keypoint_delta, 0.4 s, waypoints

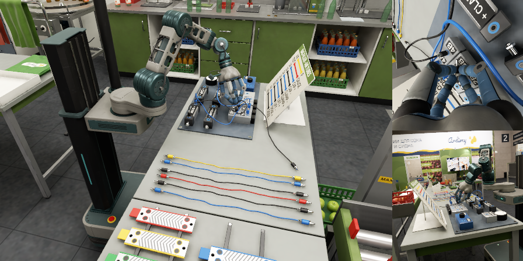R 186 652 1155, 29 83 -48, 31 39 87, 14, tips 0 -17 157, 17 0 157, 0 16 158, -16 0 157. Base. Camera 1584, 0 59 81, 100 1 0

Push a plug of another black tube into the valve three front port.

R511463518489500490501513528t500490500i511500500m500511500r489500500 B500500500
